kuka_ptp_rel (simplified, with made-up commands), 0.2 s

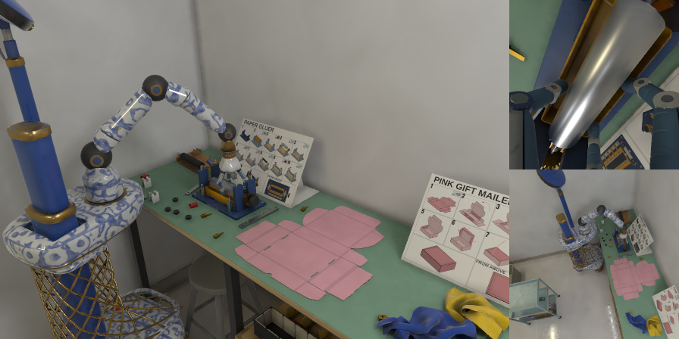R joints 38 42 -5 94 5 44 -31, 433 -335 62, -1 0 -100, 97 -26 -1, 81, tips 0 -48 147, 43 24 147, -42 24 146. Torso joints 518. Base. Camera -867 -1330 915, 75 50 -43, 53 -84 -6

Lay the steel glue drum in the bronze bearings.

PTP_REL {A1 -0.09, A2 -1.59, A3 -0.14, A4 -0.16, A5 -0.16, A6 1.74, A7 0.10}
GRIP(64.9)
SET_thumb({thumb_x 0.0, thumb_y 7.6, thumb_z -0.1})
SET_index({index_x -10.6, index_y -6.1, index_z -1.3})
SET_middle({middle_x 10.4, middle_y -6.3, middle_z -1.3})
